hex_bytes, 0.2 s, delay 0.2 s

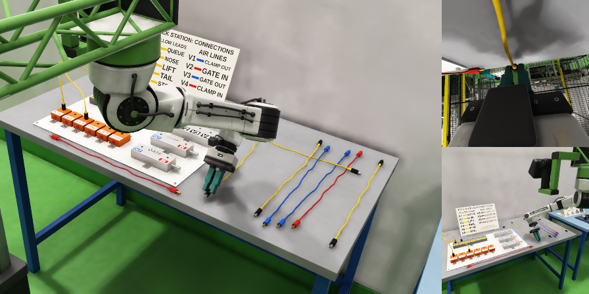R 43 925 1240, -31 72 -62, 90 0 -44, 15. Base. Camera 1813, 4 53 85, 100 -8 0

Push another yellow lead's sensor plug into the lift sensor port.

7E66AE6077DFA757DBFFF800800800
